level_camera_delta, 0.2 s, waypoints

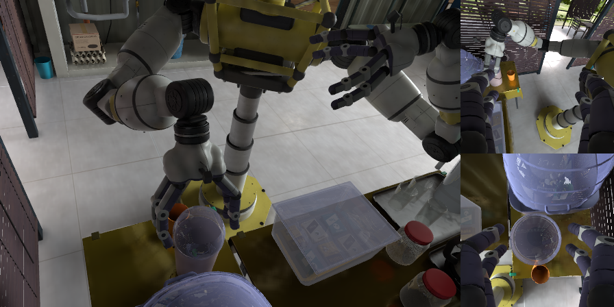R 18 706 485, 16 91 -39, -92 0 -38, 155, tips 30 -93 235, 29 88 235, -29 89 235, -29 -96 235. L 345 394 845, -87 49 0, -8 -15 99, 202, tips 29 117 235, 29 -117 234, -29 -117 234, -29 117 235. Camera 932, 10 67 74, 99 -15 0

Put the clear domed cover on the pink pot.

R496472510500500500534t500484499i500519499m500519499r500487499 L500500500t500500500r500500500
